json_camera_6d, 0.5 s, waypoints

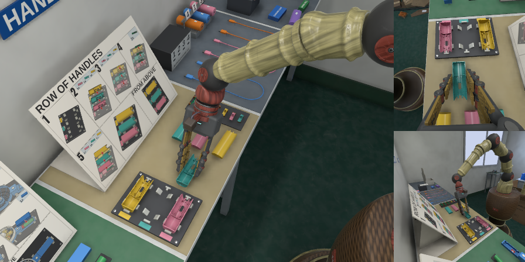R -18 99 983, -22 86 46, -88 -38 28, 36. Camera 864, 2 -62 -79
{"arm": {"position": [-0.018, 0.099, 0.983], "rotation": [-0.411, 0.346, -0.843, -0.884, -0.377, 0.276], "gripper": 0.036}}

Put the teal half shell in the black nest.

{"arm": {"position": [-0.021, 0.092, 0.965], "rotation": [-0.411, 0.349, -0.842, -0.884, -0.378, 0.275], "gripper": 0.032}}
